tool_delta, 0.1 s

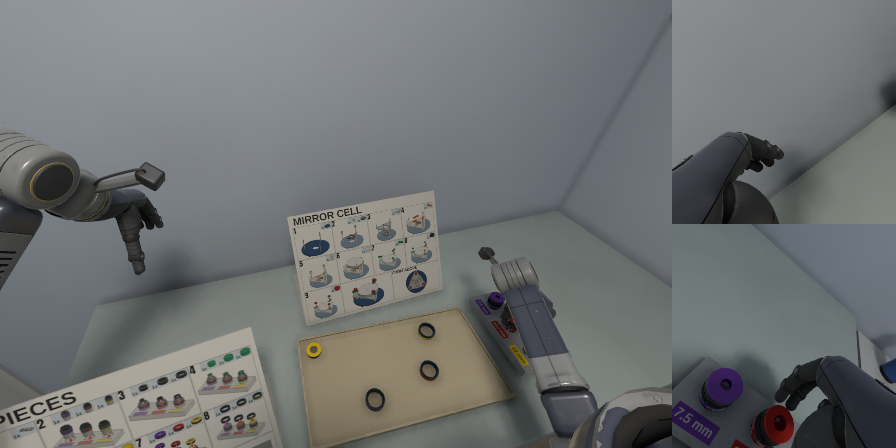R 455 650 429, 0 100 0, 96 0 28, 43, tips 15 18 124, 24 76 125, 7 76 125, -9 40 66, -22 39 60. L -332 352 382, 0 100 0, 24 0 -97, 96, tips 15 12 123, 21 -106 124, 4 -106 125, -13 -107 122, -28 -104 102. Base. Camera 716, 0 63 78, 100 0 0

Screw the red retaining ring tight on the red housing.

R500500500500500449499t500500500i500500500m500501500r500500500l500500499 L500500500500500500500 B500500500
